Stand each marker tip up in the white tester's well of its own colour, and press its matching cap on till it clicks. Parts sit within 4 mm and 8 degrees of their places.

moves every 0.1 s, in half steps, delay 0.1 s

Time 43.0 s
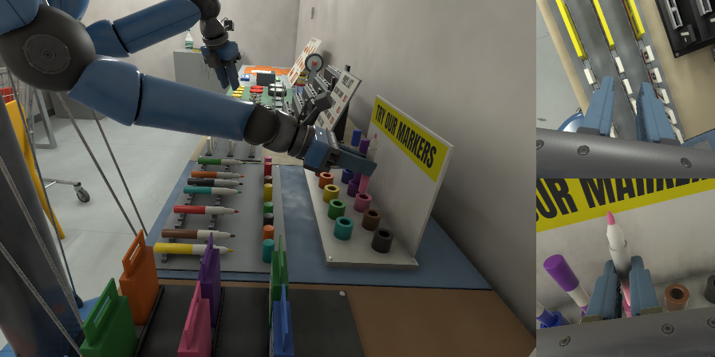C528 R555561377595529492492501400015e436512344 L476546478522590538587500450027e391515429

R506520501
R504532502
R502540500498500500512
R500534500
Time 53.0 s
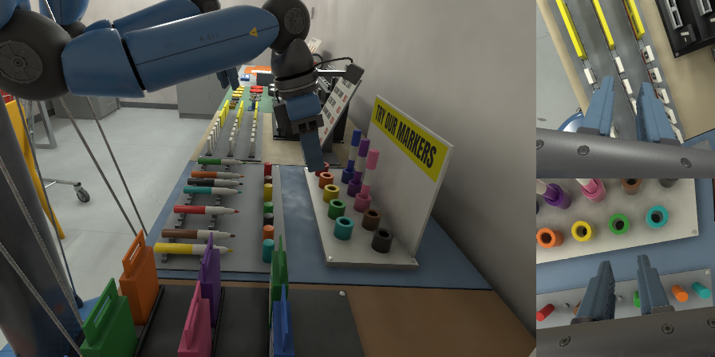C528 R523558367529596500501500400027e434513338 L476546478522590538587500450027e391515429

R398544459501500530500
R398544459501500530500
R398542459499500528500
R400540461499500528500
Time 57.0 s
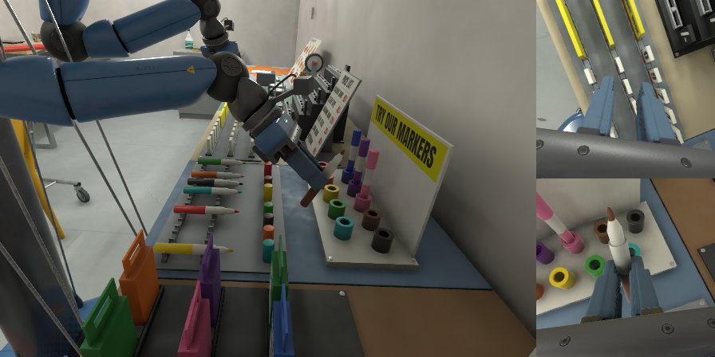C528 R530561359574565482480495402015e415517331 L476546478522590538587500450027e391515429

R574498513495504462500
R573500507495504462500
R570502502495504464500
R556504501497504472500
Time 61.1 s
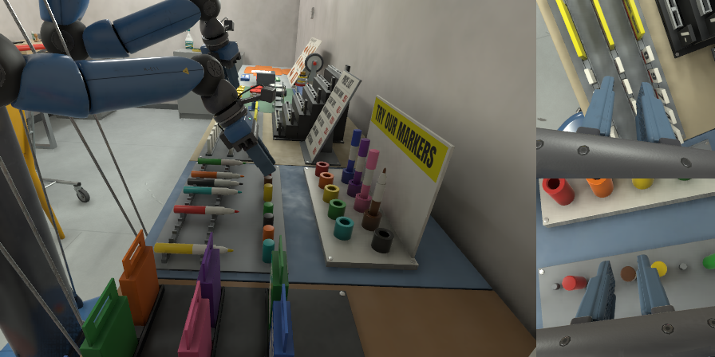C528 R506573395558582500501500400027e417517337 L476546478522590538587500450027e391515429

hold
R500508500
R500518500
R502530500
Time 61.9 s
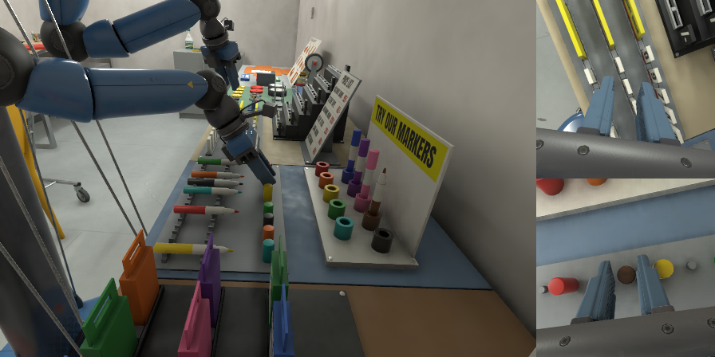C528 R507581395557582500500500400027e419516339 L476546478522590538587500450027e391515429

hold
hold
hold
R500488498
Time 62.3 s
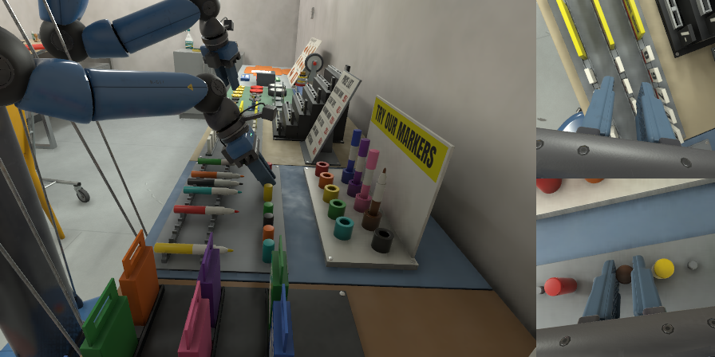C528 R507582395557582500500500400018e419516339 L475546478522590538587500450027e391515429

R504468496
R521448484500502500500
R540438470500504500500
R558438457500504500500
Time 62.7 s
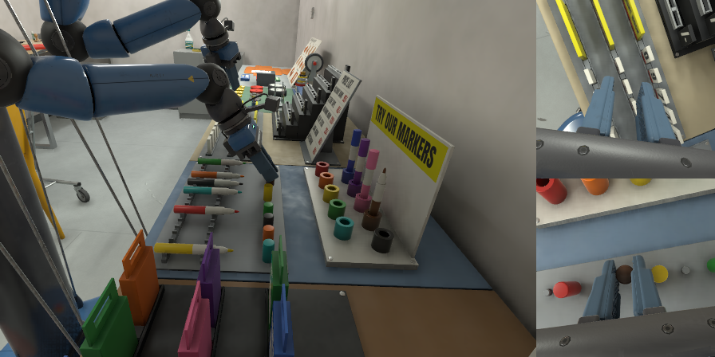C528 R509575393557582500499500400018e419516338 L476546478522590538587500450027e391515429

R572444447500504500500
R577446445500504500500
R579446445500504498500
R577446443500506498500
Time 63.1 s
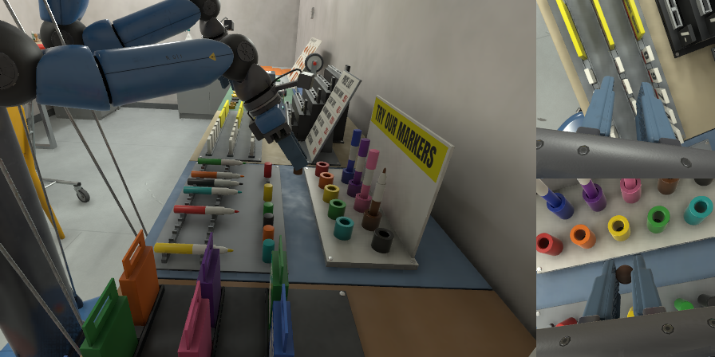C528 R524562382557582498497500400018e424515339 L476546478522590538587500450027e391515429

R575446443
R577450443498504500500
R577458445498504500500
R562470454500504500500
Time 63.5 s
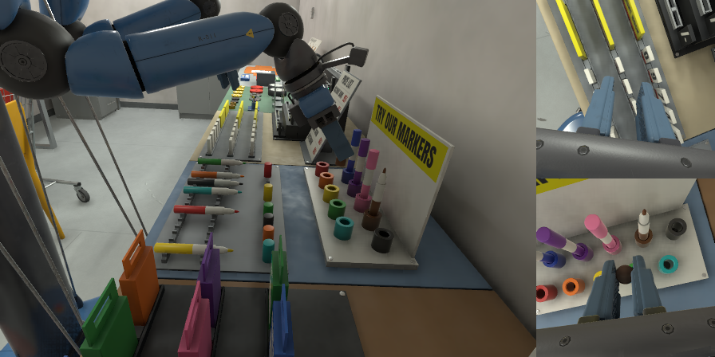C528 R541551369557582496493500400018e435513340 L476546478522590538587500450027e391515429

R543482468
R521492484
hold
R498498500
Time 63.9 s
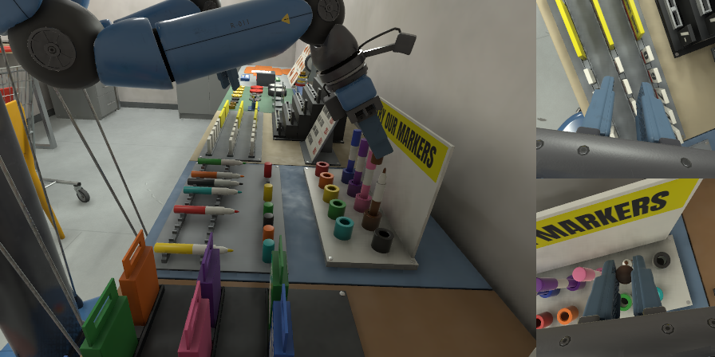C528 R552546362557582495492500400018e443510340 L476546478522590538587500450027e391515429

hold
hold
hold
R512504501
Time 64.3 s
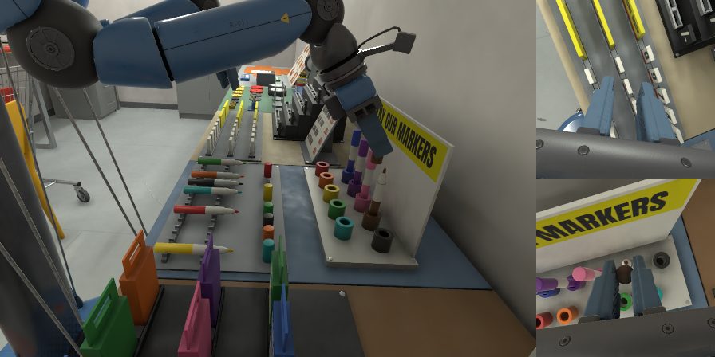C528 R552546362557582495492500400018e443510340 L476546478522590538587500450027e391515429

R524506500
R522514500
R512522501
R504530502
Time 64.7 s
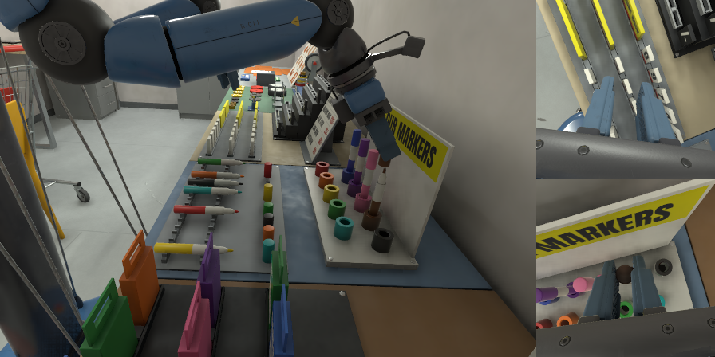C528 R555548362557582495492500400018e447508340 L476546478522590538587500450027e391515429

R502534500
R500540500500500502500
R498542500500500504500
R496536500500500504500
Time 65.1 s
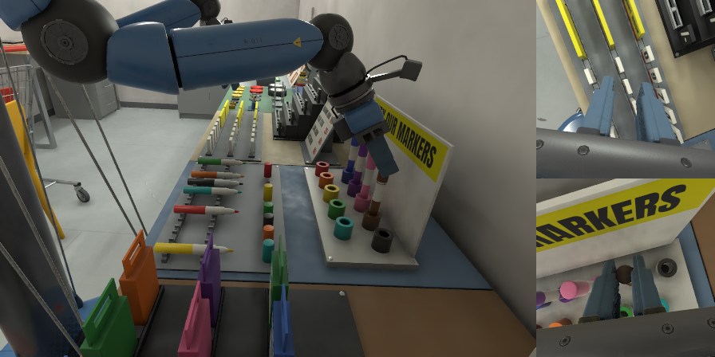C528 R556556362557582495492500400018e447508340 L476546478522590538587500450027e391515429

R496540500501500506500
hold
R498540498
hold
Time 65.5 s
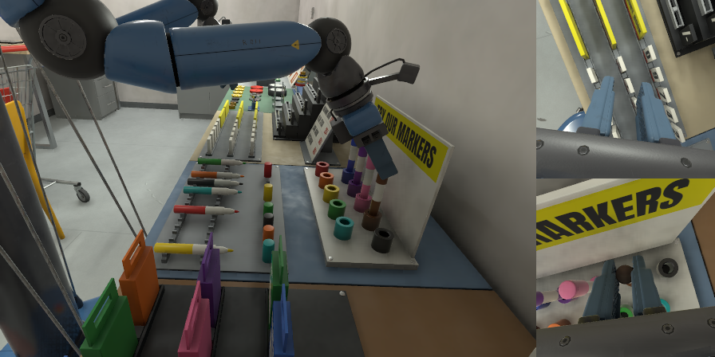C528 R556556362557582495491500400018e448507341 L474546478523590538587499450027e390515429

hold
R496522498500500504510
R498506498500500500509
R500502500
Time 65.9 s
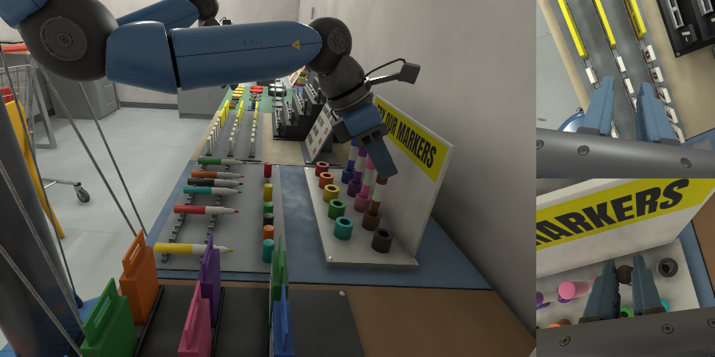C528 R556556362557582495491500400018e447508340 L475546478522590538587500450027e390515429

R500502500
hold
hold
hold
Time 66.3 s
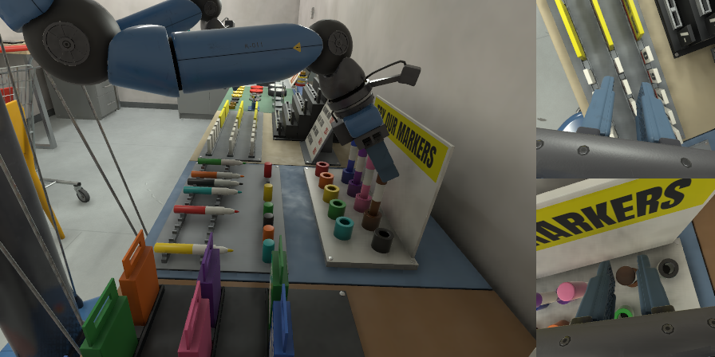C528 R556556362557582495491500400027e447508340 L476546478522590538587500450027e391516429

hold
hold
hold
hold
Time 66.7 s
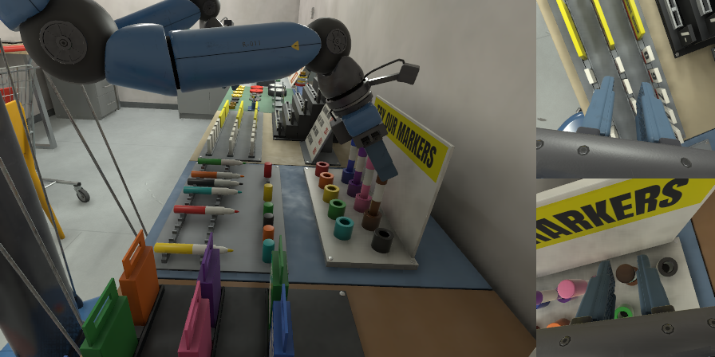C528 R556556362557582495491500400027e447508340 L476546478522590538587500450027e391515429

R490486501500500502500
R476472502501498506500
R455468508501498512500
R435474516502498518500
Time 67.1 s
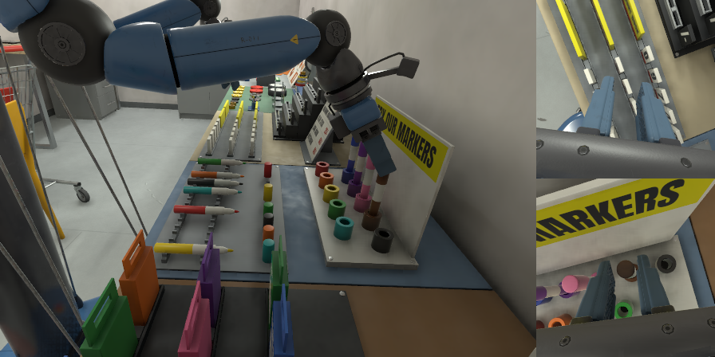C528 R554553363555583496492500400027e445509340 L476546478522590538587500450027e391515429

R418498529500498522500
R407526538500498526500
R401540541501498528500
R399544543501498530500
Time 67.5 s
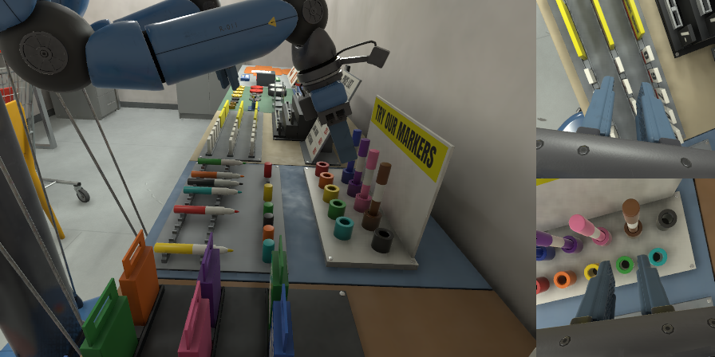C528 R536552368541591497494499400027e439511340 L476546478522590538587500450027e391515429

R399542543501496530500
R399542543503496528500
R399542541503498528500
R401542541501498530500
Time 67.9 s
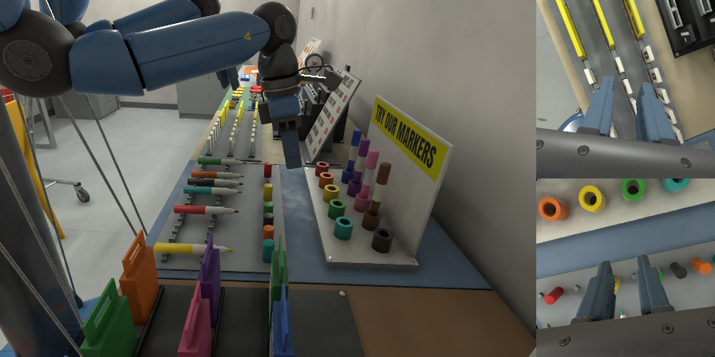C528 R514562378521598498496499400027e432513341 L476546478522590538587500450027e391515429

R401542543501496530500
R401540543501496528500
R401538541503498528500
R405536539503498528500
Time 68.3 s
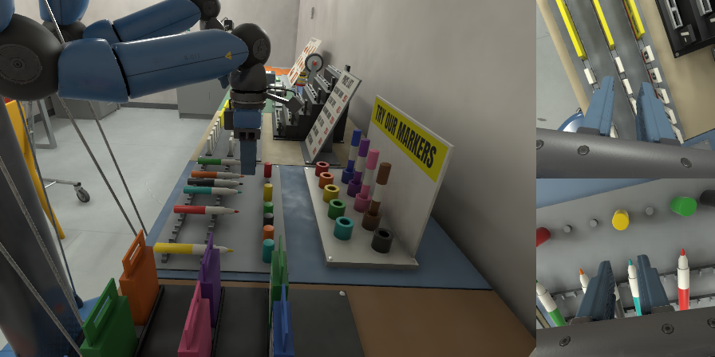C528 R492571387499600499499499400027e428514341 L476546478522590538587500450027e391515429

R428526531502498520500
R454518520501498514500
R477508510501500508500
hold
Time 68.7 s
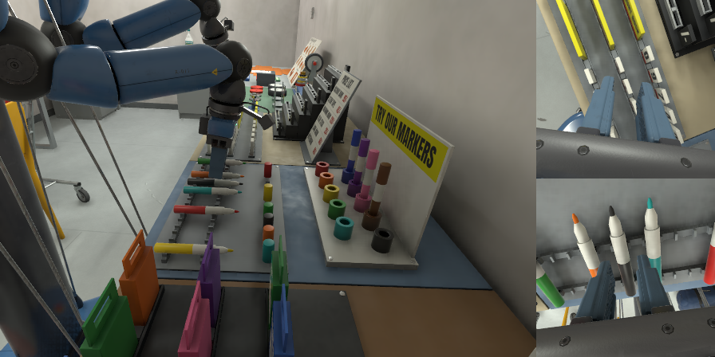C528 R476577394484599500501500400027e425515342 L476546478522590538587500450027e391515429

hold
hold
R498516500501500506500
R496530500501500514473
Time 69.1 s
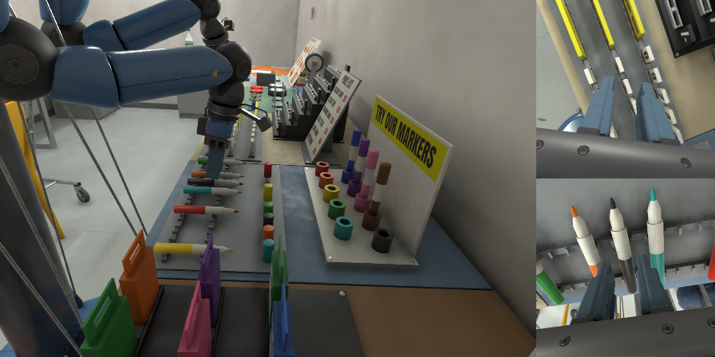C528 R475578395482598500500500400027e425515342 L476546478522590538587500450027e391515429

R498534498499500516500
R498532498499500514500
R498520500501500510500
hold
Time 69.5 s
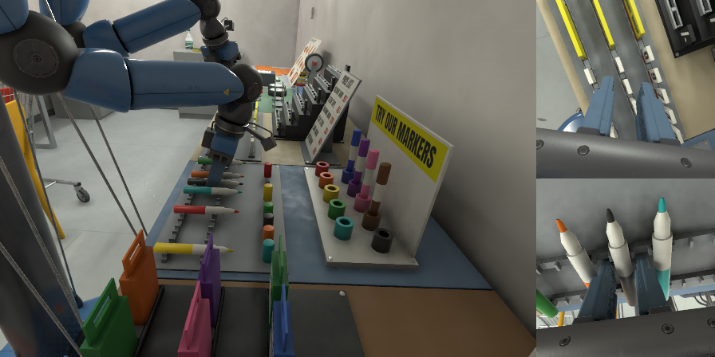C528 R474585394471596500500500400017e430513345 L476546478522590538587500450027e391515429

hold
hold
hold
hold
R506484499499500492500
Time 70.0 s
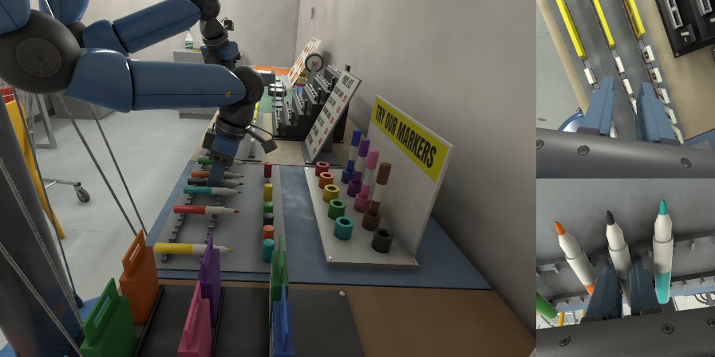C528 R474585394470596500500500400015e431513345 L476546478522590538587500450027e391515429

R514468497497502484500
R529460487496504474500
R546456478495506466500
R557458469493506465500
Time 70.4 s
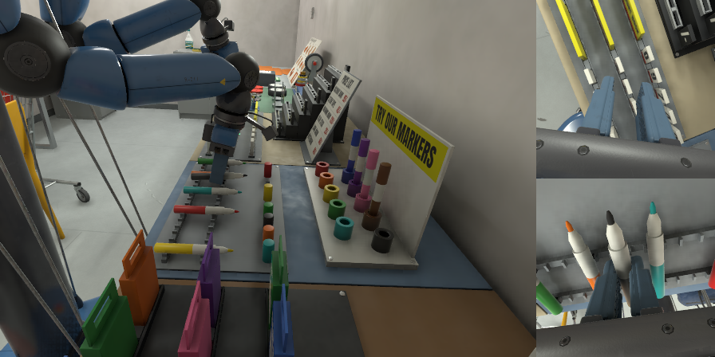C528 R478579393482598499499498400015e427514343 L476546478522590538587500450027e391515429

R565464462493506465500
R569468460493506463500
R567468460493508463500
R567466460495508462500
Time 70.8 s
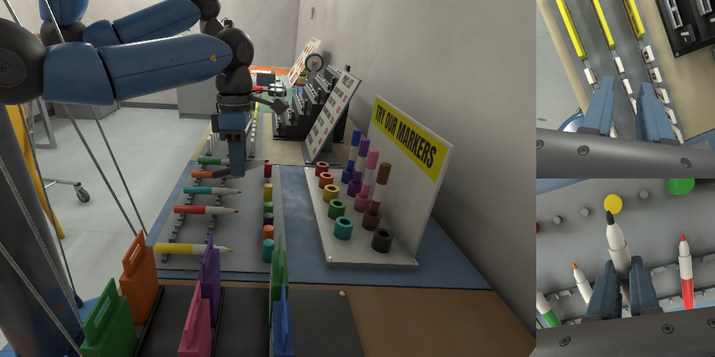C528 R492571385509599494493495400015e423515339 L476546478522590538587500450027e391515429

R566466458495506462500
R566468458493506463500
R567472460493506463500
R569482460493506463500
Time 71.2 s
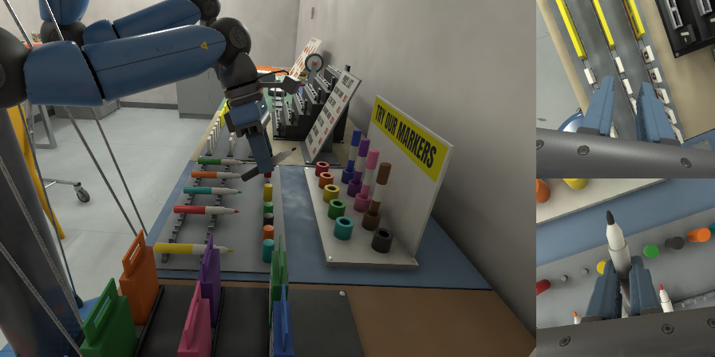C528 R507564376536592488485493401015e421516336 L476546478522590538587500450027e391515429

R570492456493506463500
R572496455495506462500
R572498457495506462500
R570498458493508463500
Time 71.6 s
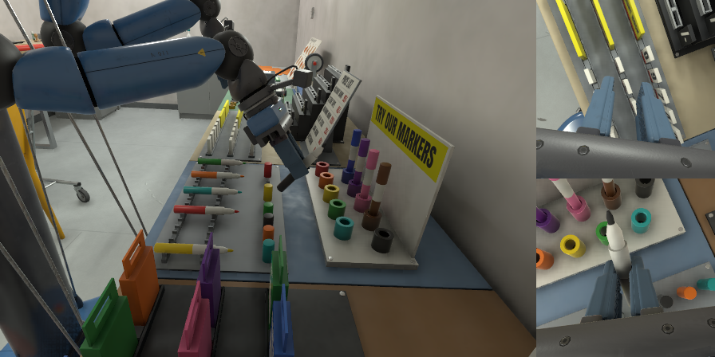C528 R523561366560578482479494402015e419517335 L476546478522590538587500450027e391515429

R570498456493508463500
R570498456495506462500
R570498456495506462500
R570500456495508462500
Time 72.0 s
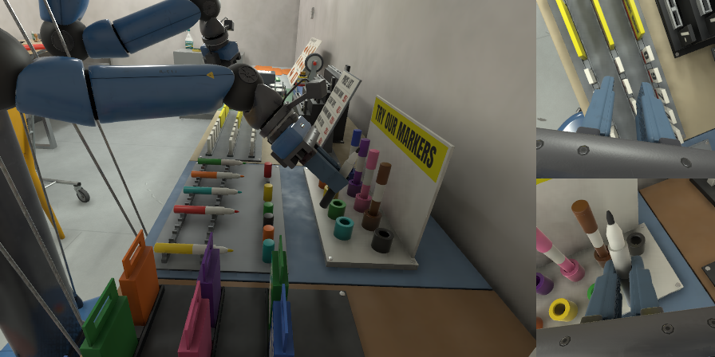C528 R538560356578557475472496404015e422516335 L476546478522590538587500450027e391515429

R569502460495506464500
R553504469496504472500
R534504479496504480500
R517502488
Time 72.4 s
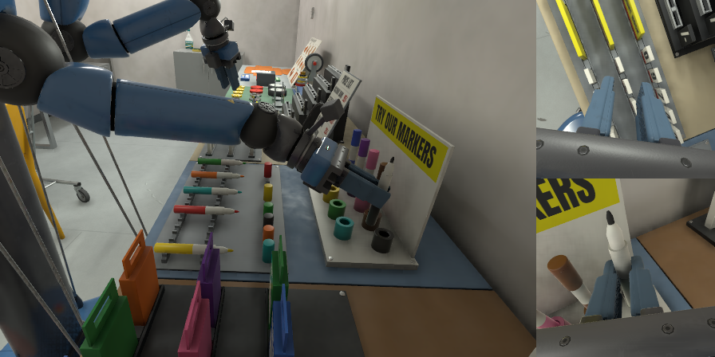C528 R553561348589534469467499406015e431514337 L476546478522590538587500450027e391515429

hold
hold
hold
hold
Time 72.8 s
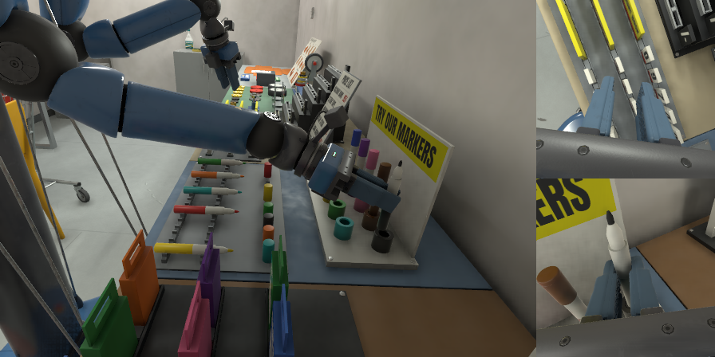C528 R555561346590530468466500406015e433513338 L476546478522590538587500450027e391515429

hold
R504502500
R508504501
R508512501500498498500
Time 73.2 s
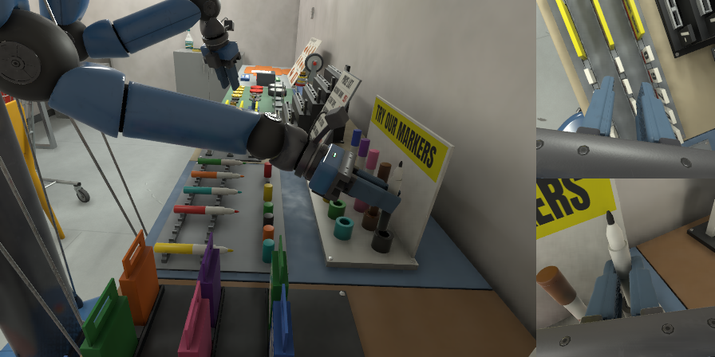C528 R556561346590530468466500406015e434513338 L476546478522590538587500450027e391515429

R506522499
R504532500
R502538500500500500512
R500534500
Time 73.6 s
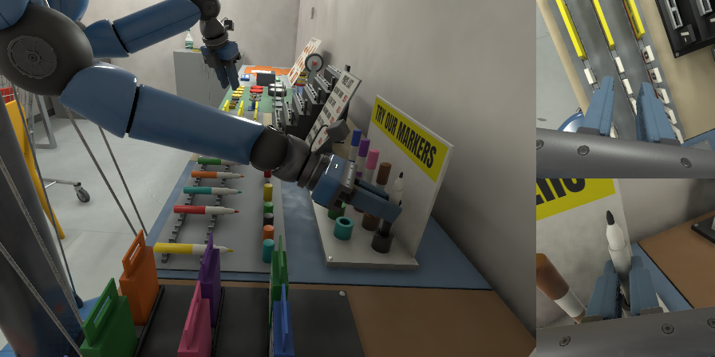C528 R557567346590529468467500406015e438512339 L476546478522590538587500450027e391515429

R500522500
R498510500
hold
R500500500
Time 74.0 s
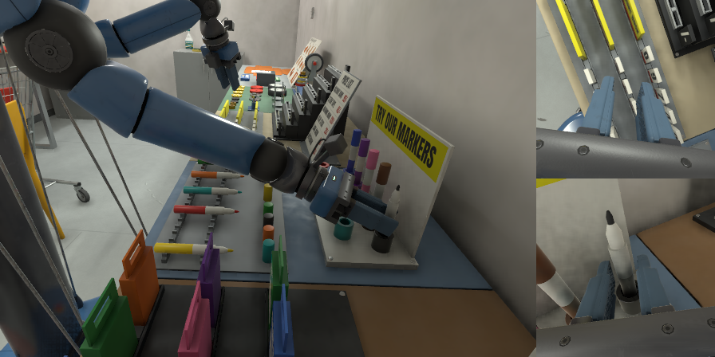C528 R557571346590529468467500406027e441510341 L476546478522590538587500450027e391515429

hold
hold
hold
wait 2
R486494505500498504500
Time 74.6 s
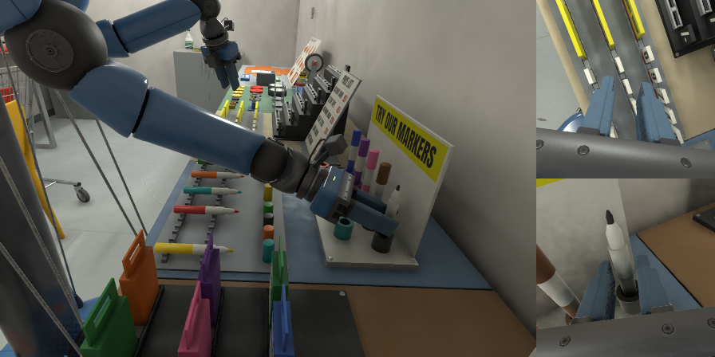C528 R557571346590529468467500406027e441510341 L476546478522590538587500450027e391515429

R469490511503496508500
R443484519503494514500
R424476525504490520500
R414474524504488524500
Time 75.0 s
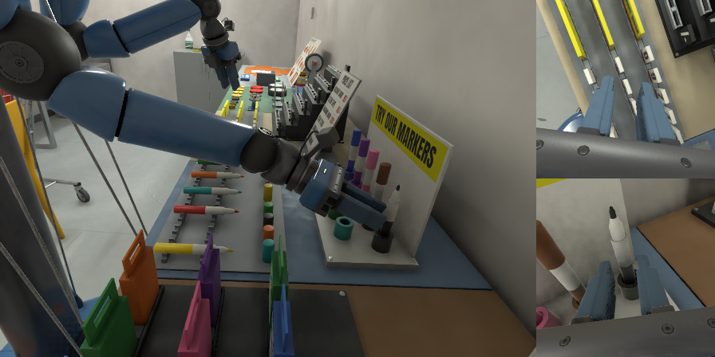C528 R550569349589535471469500405027e431514337 L476546478522590538587500450027e391515429

R411472520504486528500
R409474518505484532500
R411476516505482534500
R417488513505482534500
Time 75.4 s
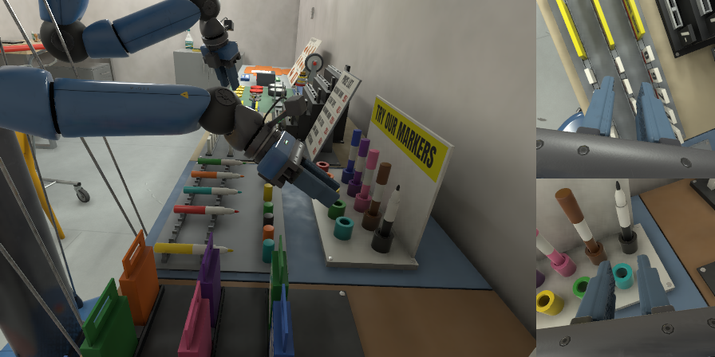C528 R530563354582555482480498402027e411517329 L476546478522590538587500450027e391515429

R423506513505484534500
R433536510505484534500
R444556507505484532500
R462552505504488524500
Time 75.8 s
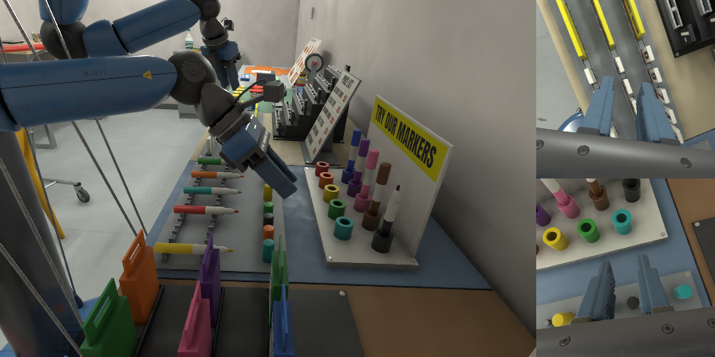C528 R513565357567574495494499400027e402517324 L476546478522590538587500450027e391515429

R476536502501494514500
R490518501501498506500
hold
hold
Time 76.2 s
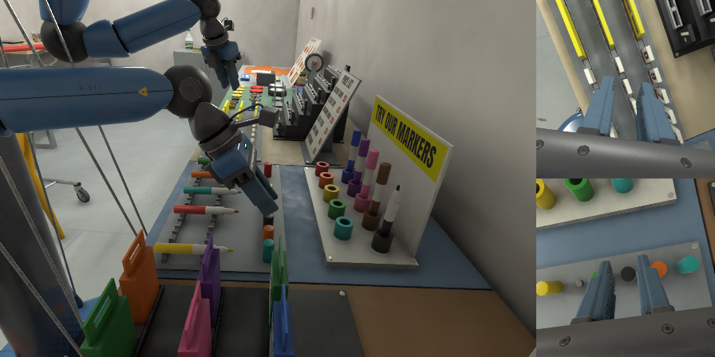C528 R507573358558582500500500400027e401517324 L476546478522590538587500450027e391515429

hold
R500508500
R500518500
R500530500500500502500
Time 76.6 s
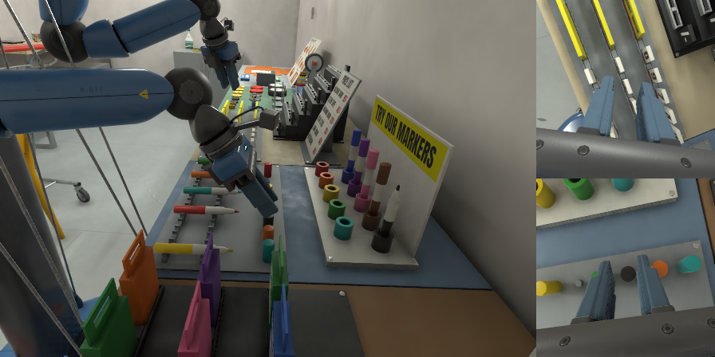C528 R507574358558582500500500400027e401517324 L476546478522590538587500450027e391515429

R502536500500500502473
R502532498
R502522500
R500510500
